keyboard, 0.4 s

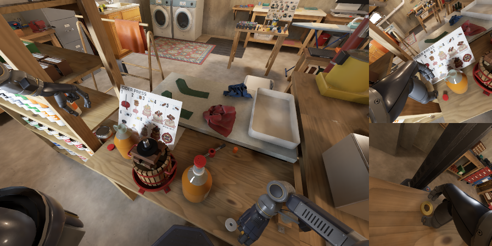R 256 710 60, 0 100 -1, -72 0 -69, 54, tips 15 13 124, 24 82 125, 7 82 125, -10 40 66, -22 39 60. L -414 371 419, 14 99 -3, -41 3 -91, 37, tips 15 -21 124, 24 -73 126, 6 -73 125, -10 -40 66, -21 -39 60. Base. Camera 1493, 0 74 68, 100 0 0

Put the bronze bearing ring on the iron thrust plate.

R> f7 z2 L> x1
